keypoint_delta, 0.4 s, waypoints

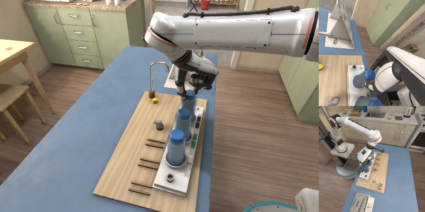R 104 427 553, -1 100 1, 81 0 59, 21, tips 21 37 177, 21 95 178, 9 64 89, -14 61 80, -31 59 72. Base. Camera 606, -1 66 75, 100 2 0

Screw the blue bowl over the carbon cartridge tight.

R499499501508500516492500481t504513497i502486497m500500500r500500500l501500500 B500500500
